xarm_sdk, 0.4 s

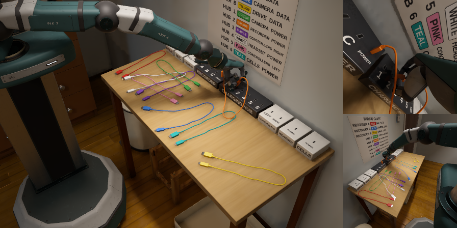R 425 717 48, 37 8 -92, 5 99 11, 2, tips 17 33 105, 18 61 108, 6 41 64. Base. Camera 1170 -72 897, -62 39 -68, 57 82 -5
arm.set_servo_cartesian([424.7, 716.7, 48.3, 173.4, 21.5, 174.4])
arm.set_gripper_position(21)
arm.move_thumb(16.9, 33.4, 105.4)
arm.move_index(18.4, 61.0, 108.2)
arm.move_middle(5.7, 40.6, 63.7)
base.move(0.0, 0.0, 0.0)

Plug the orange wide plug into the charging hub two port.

arm.set_servo_cartesian([413.5, 715.5, 42.9, 173.9, 21.3, 175.2])
arm.set_gripper_position(0)
arm.move_thumb(18.1, 37.7, 104.0)
arm.move_index(19.2, 54.8, 105.6)
arm.move_middle(4.7, 39.6, 63.7)
